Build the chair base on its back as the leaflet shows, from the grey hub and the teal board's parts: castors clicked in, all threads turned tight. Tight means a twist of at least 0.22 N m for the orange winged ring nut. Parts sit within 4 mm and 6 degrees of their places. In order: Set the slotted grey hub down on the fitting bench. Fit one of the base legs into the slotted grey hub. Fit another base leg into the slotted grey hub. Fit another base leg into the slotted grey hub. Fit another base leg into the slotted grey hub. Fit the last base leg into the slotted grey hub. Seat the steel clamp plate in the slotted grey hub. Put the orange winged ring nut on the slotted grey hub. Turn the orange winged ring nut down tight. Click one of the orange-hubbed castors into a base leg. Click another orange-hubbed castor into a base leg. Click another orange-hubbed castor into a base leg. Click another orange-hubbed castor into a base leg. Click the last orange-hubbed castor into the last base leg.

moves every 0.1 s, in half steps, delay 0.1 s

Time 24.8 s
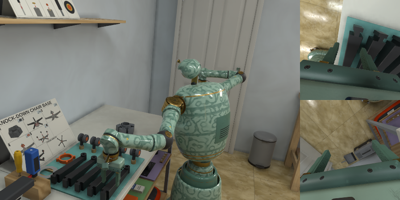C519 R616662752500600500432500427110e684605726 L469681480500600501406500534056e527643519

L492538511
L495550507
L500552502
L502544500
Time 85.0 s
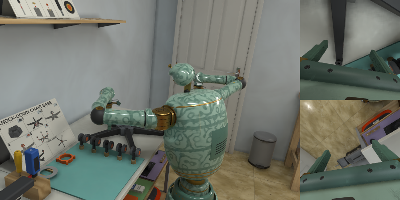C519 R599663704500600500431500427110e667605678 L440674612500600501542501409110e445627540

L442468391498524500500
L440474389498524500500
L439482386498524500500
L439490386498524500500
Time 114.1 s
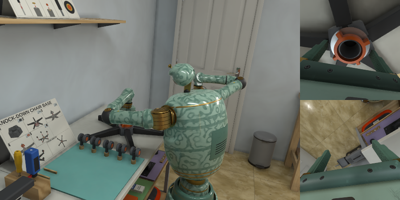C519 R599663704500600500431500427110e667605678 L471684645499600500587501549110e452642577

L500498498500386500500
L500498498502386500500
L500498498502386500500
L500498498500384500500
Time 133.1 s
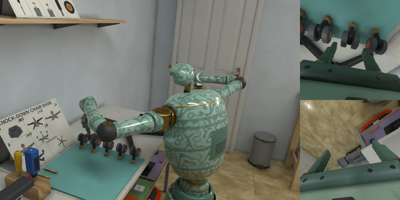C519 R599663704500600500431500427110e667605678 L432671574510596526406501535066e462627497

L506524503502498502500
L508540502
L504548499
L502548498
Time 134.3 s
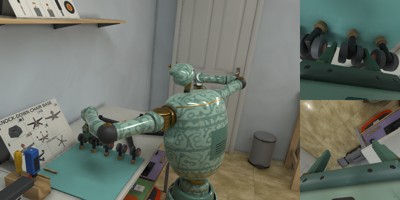C519 R599662704500600500431500427110e667605678 L433685574509596527406499534066e463628496

L500498500500500500460
L502500500500500500490
L502488500500500500490
L502466500500500500490
L508444512502504500500
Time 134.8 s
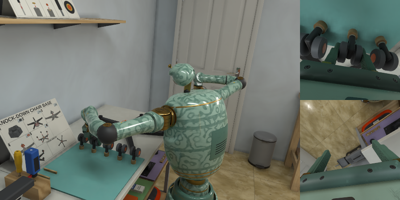C519 R599663704500600500431500427110e667605678 L433684574509596527406499534050e463628496

L520436532502510498500
L538440558500518498500
L554450580500526498500
L567460595500530500500e456478571
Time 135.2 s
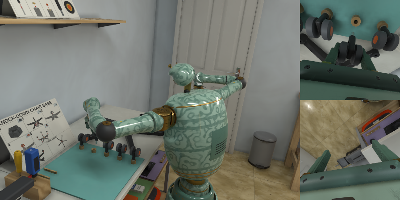C519 R599662704500600500431500427110e667605678 L437672581512596527409500541050e460627500

L574466600502532498500e458474581
L579470597502534498500e461476586
L586478592502534498500e466480591
L593484587502534498500e472484592
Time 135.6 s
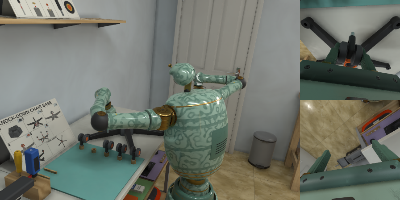C519 R599663704500600500431500427110e667605678 L453665601518596524421500561050e450622517

L600486583502536498500e479482598
L606490576502538498500e485486599
L609494570503538496500e494488607
L612500565503536496500
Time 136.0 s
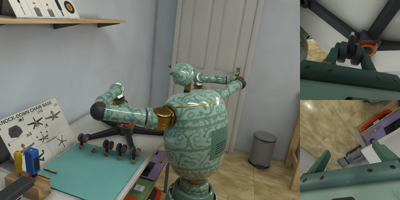C519 R599662704500600500431500427110e667605678 L473662619524595518440500580050e445618539

L614502561503536496500
L618504554503536496500
L619508546503536496500
L623514536503536496500
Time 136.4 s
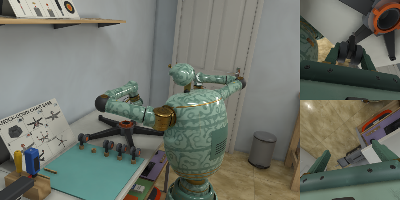C519 R599663704500600500431500427110e667605678 L498663632530595511464500593050e447616563

L625516528503534496500
L622518520502532498500
L613518514500530498500
L596520510501526496500
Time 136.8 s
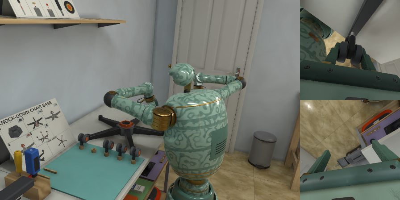C519 R599663704500600500431500427110e667605678 L524666639532595504489500599050e455618585

L578520509501520496500
L556524505502514498500
L534528503502508498500
L516524501
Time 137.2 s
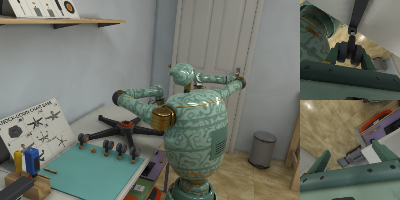C519 R599663704500600500431500427110e667605678 L541671640533594498505500600050e464621598

L504512501
L500502498500500500500
hold
hold
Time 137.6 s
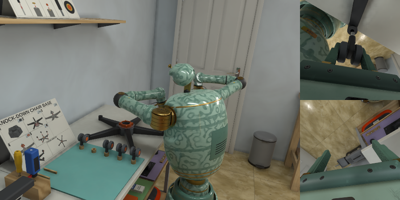C519 R599663704500600500431500427110e667605678 L543674641534594498506500600050e465624599

L504510499
L507520497498498500500
L507524497
L502522498
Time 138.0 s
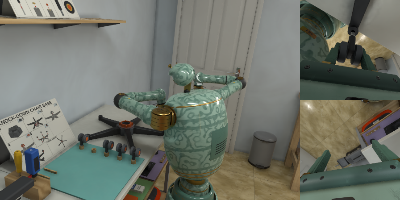C519 R599663704500600500431500427110e667605678 L544677640534594498505501600050e466625600

L500514498
L500506500
hold
hold
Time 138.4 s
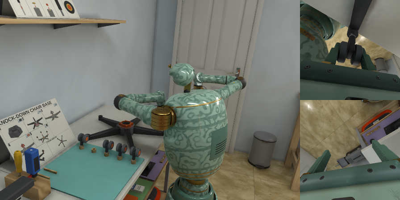C519 R599663704500600500431500427110e667605678 L544680640534594498505501600050e466628600

L500508498
L500518498
L502524498
L502524498
L502526498
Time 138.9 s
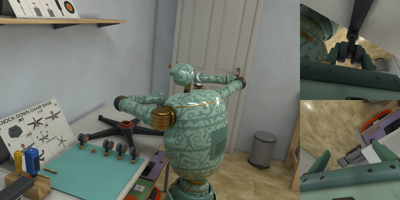C519 R599662704500600500431500427110e667605678 L544683640534594498505501600050e466630600

L502530498
L502530498
L502528498
L500514498
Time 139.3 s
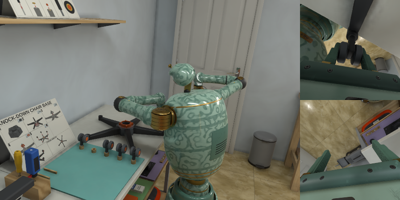C519 R599662704500600500431500427110e667605678 L544683640535594498506500600050e466631600

L498502498
L498498498
hold
hold
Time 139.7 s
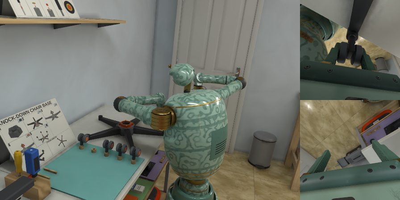C519 R599663704500600500431500427110e667605678 L544683641535594498506500600050e465631600

hold
L500498498499498504517
hold
hold
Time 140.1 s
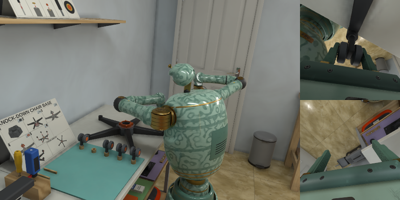C519 R599662704500600500431500427110e667605678 L544683640535594498506500600067e466630600

L500500500
L500496500
L500476500
L498454500
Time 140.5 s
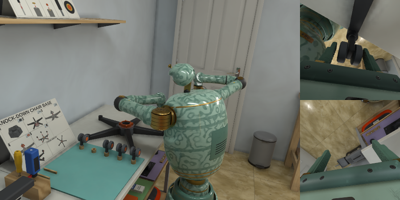C519 R599663704500600500431500427110e667605678 L544683640533594498505501600067e466629600

L493434497500498500500
L481424492500494502500
L453436479499486504500
L423456467499480506500
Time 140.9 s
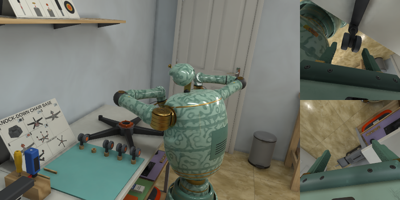C519 R599663704500600500431500427110e667605678 L542670640533594498503500600067e465620598

L399476456498474508500
L386492449498470510500
L382502446498466512500
L380504446496466511500
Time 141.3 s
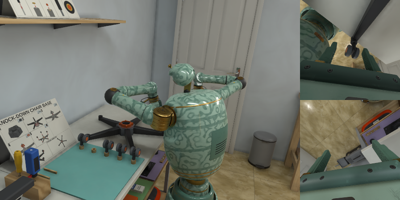C519 R599663704500600500431500427110e667605678 L522664631528596504485500599067e454613580

L380504446496468511500
L380506446496468511500
L380506444494468511500
L379506444492466511500
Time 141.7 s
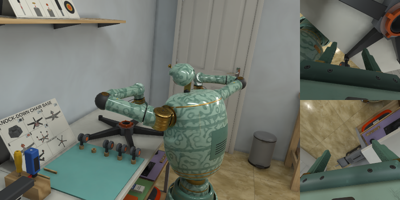C519 R599663704500600500431500427110e667605678 L497665620519598508461500592067e446613555

L379506444491466513500
L380506444491468513500
L380506444492468511500
L379506444492466511500
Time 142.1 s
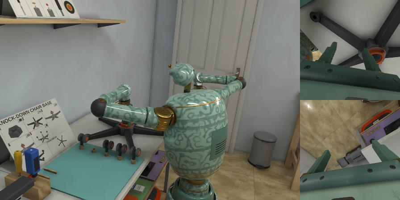C519 R599662704500600500431500427110e667605678 L471666608510599507440501580067e446614535

L379506442492466511500
L381506442490468508500
L381506442490468508500
L381506442490468508500
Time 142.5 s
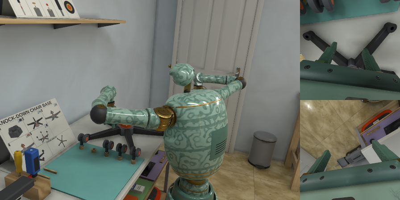C519 R599662704500600500431500427110e667605678 L446667596503600503422501563067e449617523

L388506446490468508500
L398508450489470506500
L415512457491476506500
L434516465493482505500e499496504
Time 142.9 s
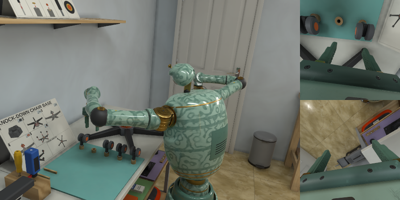C519 R599662704500600500431500427110e667605678 L423668585500600497410501544067e450619520

L458522476495488505500e500498502
L476524487497494504500e497506506
L489520494498498502500e497510504
hold
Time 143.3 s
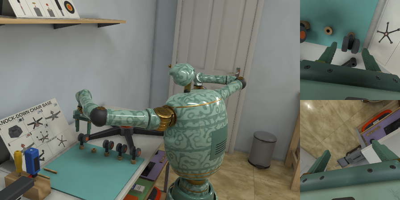C519 R599663704500600500431500427110e667605678 L413672580498600493406501535067e449619521

hold
hold
L502514500502500500500
L504530501
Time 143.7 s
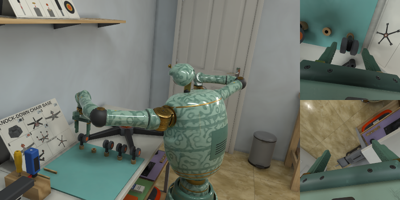C519 R599662704500600500431500427110e667605678 L412673580498600493406500535067e449620521

L504542499502500500500
L502544498
L502540498
L500530500
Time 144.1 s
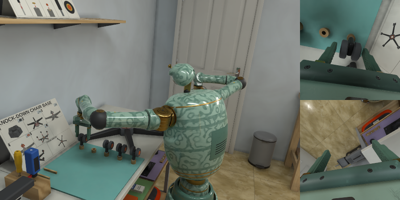C519 R599663704500600500431500427110e667605678 L413681580498600494406500535067e449623520

L500516500
hold
hold
hold
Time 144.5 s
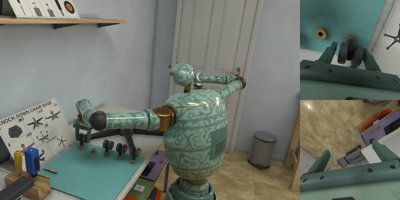C519 R599662704500600500431500427110e667605678 L413685580498600494406500535067e449624520

L500498498500500500460
L500498498500500500460
L502500498500500500460
L502500500500500500490
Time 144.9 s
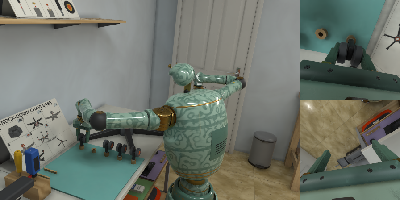C519 R599663704500600500431500427110e667605678 L412685580497600494406500535050e449624520

L502488500500500500490
L502468500500500500490
L501444504502490500500
L500430510502474500500
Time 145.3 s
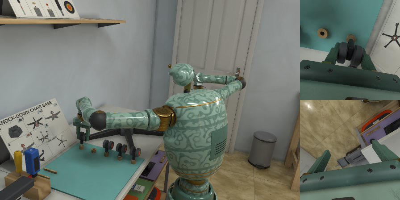C519 R599663704500600500431500427110e667605678 L413681580497600495406499534050e449623520

L500430518500456500500
L500442522500440500500
L499456526500432500500
L499468526502430500500e497468528
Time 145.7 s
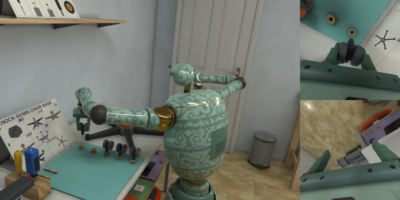C519 R599663704500600500431500427110e667605678 L413668584499600495400499498050e449618523

L499474526502430500500
L499480526502430500500
L499486526502430502500
L499492524502428502500
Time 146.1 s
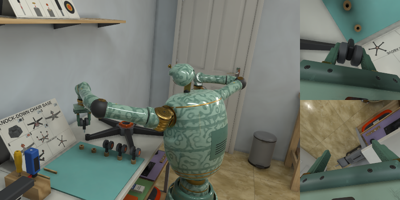C519 R599662704500600500431500427110e667605678 L412663590502600496414500449050e448612529

L499494524502428502500
L499498526502430502500
L499502526502430502500
L499504526502428502500
